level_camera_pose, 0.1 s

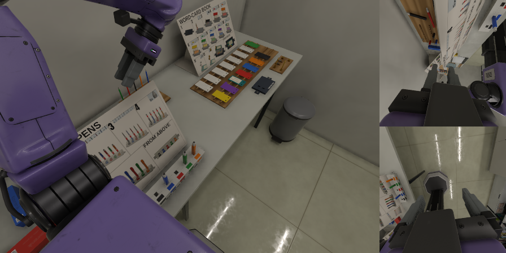R 346 257 83, 0 100 0, 81 0 -59, 94. L -178 325 397, -55 70 -46, 65 2 -76, 28. Base. Head 36 54. Camera 673, 0 81 59, 100 0 0
R586564271500600500581500441094 L455581349445570454565502424028 B500500500 E500500

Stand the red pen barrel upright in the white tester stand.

L441590355458566438583500444028 E499500
